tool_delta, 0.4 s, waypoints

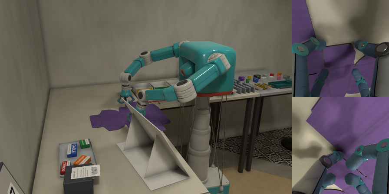R -154 705 1786, -1 100 2, 28 2 -96, 7, tips 0 -1 124, 20 0 91, 0 19 91, -20 0 91. L -76 692 1439, -32 93 17, -47 0 -88, 65, tips 0 39 123, 39 0 123, 0 -40 123, -39 0 123. Base. Camera 1538, 0 34 94, 100 1 0

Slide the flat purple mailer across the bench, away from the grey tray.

R511499502500503499501t500499501i500500501m500500500r500500500 L508494499500501500499t500500500i505500501m500500500r500500500 B500500500
